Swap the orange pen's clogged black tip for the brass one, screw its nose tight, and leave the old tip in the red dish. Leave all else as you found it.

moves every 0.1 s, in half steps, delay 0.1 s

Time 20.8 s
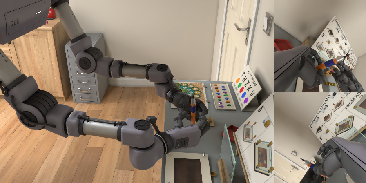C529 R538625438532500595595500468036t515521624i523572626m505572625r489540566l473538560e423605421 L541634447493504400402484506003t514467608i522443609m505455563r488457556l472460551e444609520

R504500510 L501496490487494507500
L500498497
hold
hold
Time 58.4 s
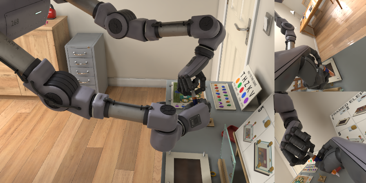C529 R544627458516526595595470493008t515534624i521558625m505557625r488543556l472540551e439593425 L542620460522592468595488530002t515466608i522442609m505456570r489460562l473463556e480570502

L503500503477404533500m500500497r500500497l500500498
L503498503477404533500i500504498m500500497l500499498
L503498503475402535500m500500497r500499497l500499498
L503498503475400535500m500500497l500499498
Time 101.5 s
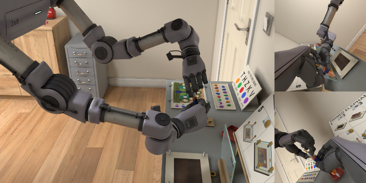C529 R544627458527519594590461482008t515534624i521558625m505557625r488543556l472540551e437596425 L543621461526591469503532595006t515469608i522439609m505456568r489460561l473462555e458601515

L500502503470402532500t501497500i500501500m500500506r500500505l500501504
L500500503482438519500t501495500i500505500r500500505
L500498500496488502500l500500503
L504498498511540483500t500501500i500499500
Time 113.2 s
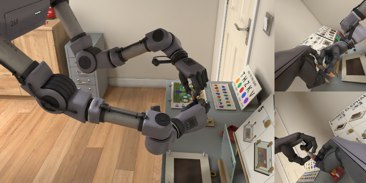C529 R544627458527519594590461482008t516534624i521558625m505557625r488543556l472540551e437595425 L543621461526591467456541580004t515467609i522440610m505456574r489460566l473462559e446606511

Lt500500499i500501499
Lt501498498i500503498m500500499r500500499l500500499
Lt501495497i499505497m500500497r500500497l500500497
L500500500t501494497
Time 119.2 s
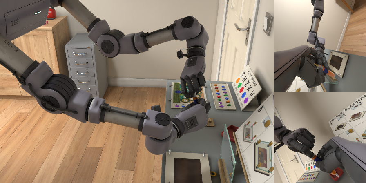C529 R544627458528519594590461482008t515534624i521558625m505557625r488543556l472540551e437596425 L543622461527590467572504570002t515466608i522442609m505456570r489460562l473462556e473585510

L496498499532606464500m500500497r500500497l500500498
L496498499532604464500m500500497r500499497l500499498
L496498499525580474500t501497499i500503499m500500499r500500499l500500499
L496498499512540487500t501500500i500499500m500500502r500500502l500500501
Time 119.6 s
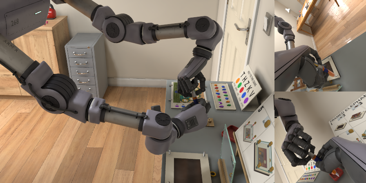C529 R544627458528519594590460482008t514534624i521558625m505557625r488543556l472540551e437596425 L542622461526591467596474503002t515466608i522442609m505456567r488459559l473462554e478568498

L500498500499486504500t500501500
L500500500484436523500
L503500500474408533500t499501500i500499500
L504500501471398536500i500498500
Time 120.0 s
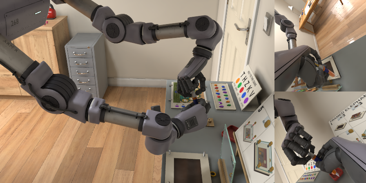C529 R544627458527519594590460482008t514534624i521558625m505557625r488543556l472540551e437596425 L543621461527591468590488541004t515468608i522441609m505456569r489460561l473462555e477576504

L503500500470398537500t500502500
Rt505536482i499485494 L501500501467396538500
L503502503467394538500i500499500m500500501r500500501l500500501
L503502503467394538500m500500503r500500503l500500503
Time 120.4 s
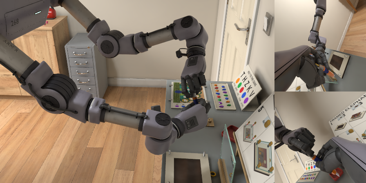C529 R544627458527519594590461482008t514534624i521558625m505557625r488543556l472540551e437595425 L543621461526591468533522592007t515469608i522439609m505456569r489460561l473462555e465595514

L501502501470398535500i500499500m500500504r500500503
L500502503470396535500r500500503l500500503
L500500503475418526500t501496500i500503500m500500503r500500502l500500502
L500500503488462510500t501494500i500505500
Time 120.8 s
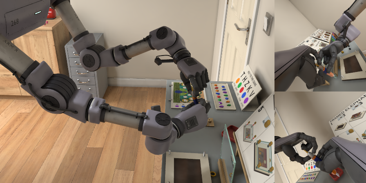C529 R544627458527519594590461482008t515534624i521558625m505557625r488543556l472540551e437595425 L543622461526591467457541580005t515468609i522439609m505457574r489460565l473462559e447606512

Lt500495500m500500501r500500501
Lt500501500i500500499
Lt501499498i500502498m500500499r500500499
Lt501496497i500504497m500500497r500500497l500500497
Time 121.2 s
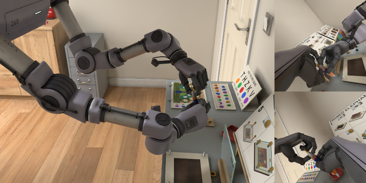C529 R544627458528519594590461482008t515534624i521558625m505557625r488543556l472540551e437595425 L544622462526591467456542580004t515467609i522441609m505457574r489460566l473462559e446606511

Lt501494497i500505498
L500500497507524493500t501492497i499507497m500500497r500500497
L498500496519564477500t501492497i499507497m500500497r500500497l500500498
L501498499527592465500t501491496i499508496m500500497l500500498
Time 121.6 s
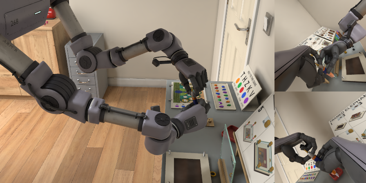C529 R544627458528519594590461482008t514534624i521558625m505557625r488543556l472540551e437596425 L543622461527591468488536592002t515466608i522442609m505456570r489460561l473462556e451604514

L501498499529602464500m500500497r500500497l500500498
L497498497529604464500m500500497l500499498
L497498497530606465500m500500497r500499497l500499498
L496500499530604465500
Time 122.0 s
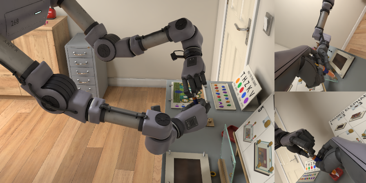C529 R544627458528519594590460482008t515534624i521558625m505557625r488543556l472540551e437596425 L543622461527591467565508576001t515466607i522442609m505456566r488459558l473461553e470589512

L496500499532604464500t502491497i499509496m500500497r500499498l500499498
L494500500532604464500
Rt506536482i499485494 L494500500532602464500
L497500500525582471500t501495498i499504498
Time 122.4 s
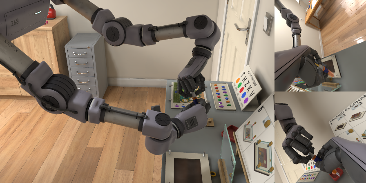C529 R544627458528519594590460482008t515534624i521558625m505557625r488543556l472540551e437596425 L542622461527590466596475509001t515466608i522442609m505456564r488459557l472460551e478571500

L497500500514538488500t500500499i500500499m500500501l500501501
L499500501500486506500i500499500
L503500500484436523500t500501500i500499500
L503500500474408533500i500499500
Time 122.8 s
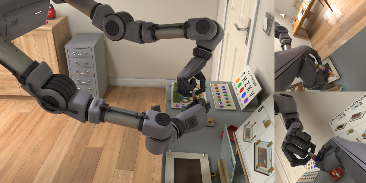C529 R544627458528519594590460482008t515534624i521558625m505557625r488543556l472540551e437596425 L543622461526591468596480521003t514467608i522441609m505456565r488459557l473461552e478571500

L503500500470396537500t500501500i500498500
L501500501468394539500t500502500i500498500
L503502503467394538500
L503502503467394538500
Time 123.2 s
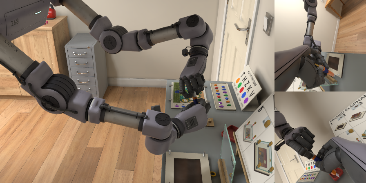C529 R544627458527519594590460482008t515534624i521558625m505557625r488543556l472540551e437595425 L544622461526591469543518588006t514469608i522439609m505456565r488459557l473461552e469590512

L501500501468396536500t501500500i500499500m500500504r500501503l500500502
L501500501468396536500m500500506r500501505l500501504
L500500503468394536500m500500506r500502506l500501505
L500500503474418527500t501496500i500503500m500500506r500500507l500501505
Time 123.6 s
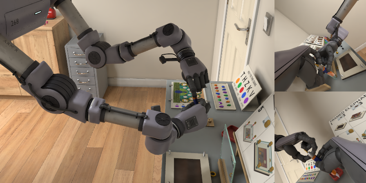C529 R544627458527519594590461482008t515534624i521558625m505557625r488543556l472540551e437595425 L543622461525591468465540585006t515469608i522438609m505457571r489460562l473462557e450605513

L499500501488462510500t501495500i500504500r500500505
L501498499504512493500i499504500
L500498497518564476500t500501500i500500501
L501498499526592467500t501498498i500503498m500500499r500500499
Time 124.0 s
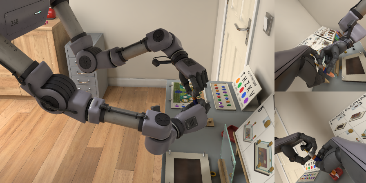C529 R544627458528519594590461482008t515534624i521558625m505557625r488543556l472540551e437596425 L544622461527591468488536592003t515467608i522441610m505457574r489460566l473463559e451604514

L500498497529600464500t501493497i500506496m500500497r500500497l500500498
L497498497529606464500t501490496i499509495
L497498497529606464500i500507496m500500497r500500497l500500497
L499498499532604464500t501491496i499509495m500500497r500500497
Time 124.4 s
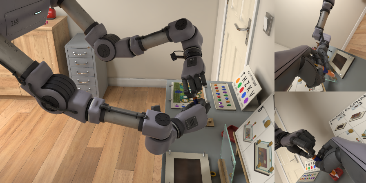C529 R544627458528519594590460482008t516534624i521559625m505557625r488543556l472540551e437596425 L543622461527590467565508576001t515466608i522442609m505457570r489460563l473463557e470590512

L496498499532604464500m500500497l500500498
L496498499530604465500t501491496i499509496m500500497r500500497l500500498
L496500499532604464500m500500497l500500498
L496498499525580471500t501495498i500504498m500500499r500500499l500500499
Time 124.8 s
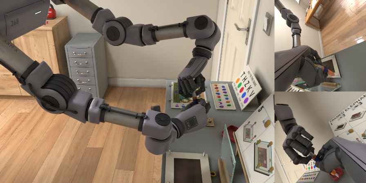C529 R544627458528519594590460482008t515534624i521558625m505557625r488543556l472540551e437596425 L543622461527590466596478517001t515466608i522442609m505456567r489460560l473463554e478571500

L496498499514540486500t501500500i500500499m500500502r500500502l500500501
L497500500499486504500t500501500i500499500r500500502
L501498499484436523500
L503500500474408533500t499501499i500498500
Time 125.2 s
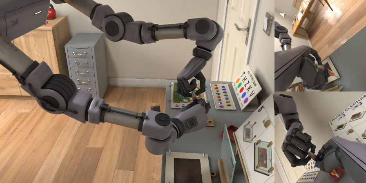C529 R544627458527519594590460482008t515534624i521558625m505557625r488543556l472540551e437596425 L543622460527591467595480523004t515468608i522441609m505457569r489460561l473463555e478572500

L504500501471398536500t500501499
L501500501470396537500i500498499
L501500501467398538500i500499500
L501502501467396538500i500499500l500500501
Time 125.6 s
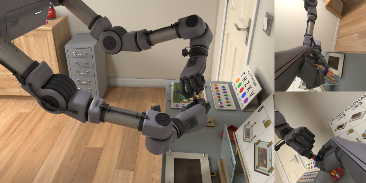C529 R544627458527519594590460482008t515534624i521558625m505557625r488543556l472540551e437595425 L543621461527591468553514584006t515469608i522439609m505456569r489460561l473463555e469590512

L501502501467394538500
L501502501468394536500m500500502r500500501l500500501
L500502503468396536500
L500500503475420526500t501496501i500503501m500500505r500500505l500500503
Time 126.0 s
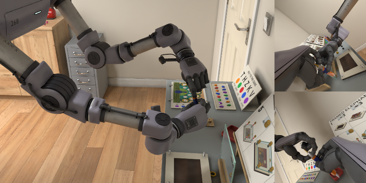C529 R544627458527519594590461482008t515534624i521558625m505557625r488543556l472540551e437595425 L544622461525591468472539588006t515469608i522439609m505457570r489460562l473463556e450605513

L501500501489462512500t501495501i500504501r500500504
L503498500504512493500i499504501
Rt504535482 L501498499518562476500t500501500i500501500
L500500497526592467500t500497498i500504497m500500499r500500499l500500499
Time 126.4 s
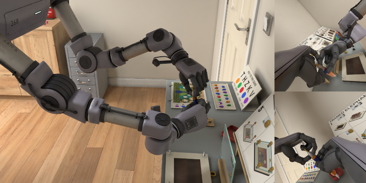C529 R544627458528519594590461482008t516534624i521559625m505557625r488543556l472540551e437595425 L543622461527591468487536592003t516467609i522441610m505457574r489460566l473463559e451604514

L500498497530604463500t501493496i500507495m500500497r500500497l500500497
L500498497530606463500t501490495i499508495
L497498497529606464500m500500497r500500497
L499498499530604465500t501490496i500509496m500500497r500500497l500500498
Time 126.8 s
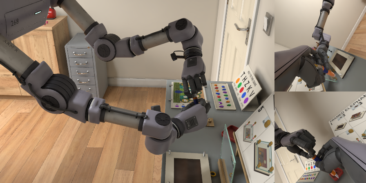C529 R544627458528519594590460482008t516535624i521559625m505557625r488543556l472540551e437596425 L543622461527590467564509576002t516466608i522442609m505456571r489460562l473463556e470590512

L496498499532604464500m500500497l500500498
L496498499530606463500m500500497r500500497l500500498
L496500499532604464500i499509495m500500497r500499497l500499498
L496500499526582473500t500495498i500505497m500500499r500500499l500500499
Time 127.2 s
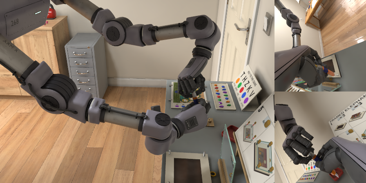C529 R544627458528519594590460481008t515534624i521558625m505557625r488543556l472540551e437596425 L543622461527590466596478517002t517466608i522442610m505456567r489460559l473462554e478571500

L496498499514540486500t499500500i500500499m500500502r500500502l500500501
Li500499500m500500502
Lt499501500
L499500499501500501500t499501499i500498500
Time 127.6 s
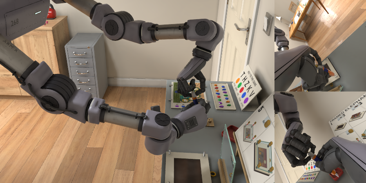C529 R544627458528519594590460482008t515534624i521558625m505557625r488543556l472540551e437596425 L542622461527591467596472499003t517467609i522442610m505456569r489460561l473462555e478568497

Lt500501499
Lt500505499i501495500
Lt499507500i500493500m500500503r500500502l500500502
Lt499507500m500500504r500500504l500500503
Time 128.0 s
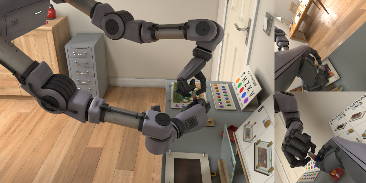C529 R544627458528519594590460482008t515535624i521559625m505557625r488543556l472540551e437595425 L542622461526591467596472499013t516474608i522436610m505457570r489460562l473462556e478567497

L501500499500498500500t499498501i500501500m500500505r500500505l500500504
L501498499499490504500t500495500i500505499m500500502r500500503
L503498500497480509500t500499500i500501500m500500502
L503498500490460516500t500499500i500501500
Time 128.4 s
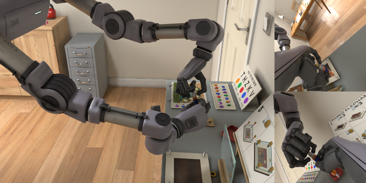C529 R544627458528519594590460482008t515535624i521559625m505557625r488543556l472540551e437595425 L542622461525591469597475506009t516471608i522438609m505457574r489460566l473462559e479567498

L504498498485440522500t500500499i500501500
L503500500482430524500t500493498i499508497m500500498r500500498l500500498
L503500500479426525500t500498500i500500501m500500499r500501500l500500501
L501500501478426526500i500498501r500500501l500500501
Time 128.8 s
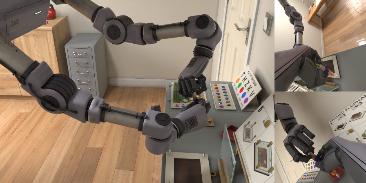C529 R544627458528519594590460482008t515535624i521559625m505557625r488543556l472540551e437595425 L543621460525592470583495555004t516468607i522442608m505457573r489460565l473462558e477578505

L501500501479432522500i501495502m500500501
L501500501483446517500i500498500
L500502500489466512500t500499500i500502500
L500500500494484506500t500495500i500505500
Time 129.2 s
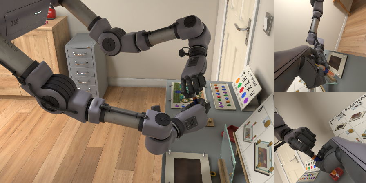C529 R544627458527519594590461482008t515535624i521559625m505557625r488543556l472540551e437595425 L543621461525592469555513583007t516469608i522438610m505457574r489460566l473462560e471588511

L500500500
Lt500501500i500505500
Lt500501499i500501499
Lt501494497i500506496m500500499r500500498l500500499
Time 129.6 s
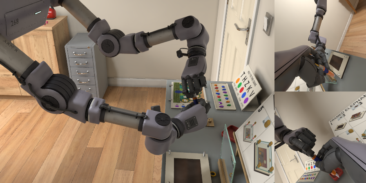C529 R544627458528519594590460482008t515535624i521559625m505557625r488543556l472540551e437596425 L543621461525592469553514584004t515469608i522443610m505457574r489460566l473462560e470589512

Rt503535483i499484493 Lt502486494i499510493m500500497r500500497l500500497
Lt502483492i499514491
L500500500500504497500m500500497r500500497
L500500500508532488500i499515491m500500497r500500497l500500498
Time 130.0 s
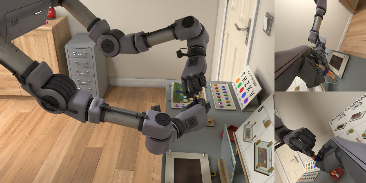C529 R544627458528519594590460482008t515534624i521558625m505557625r488543556l472540551e437596425 L543622461525592469554513583001t515466608i522443609m505457571r489460563l473462557e470589512

L499500499518562478500m500500497l500500498
L500498497521574475500m500500497r500500497l500500498
L497500500522578474500m500500497l500500498
L499500501522578474500
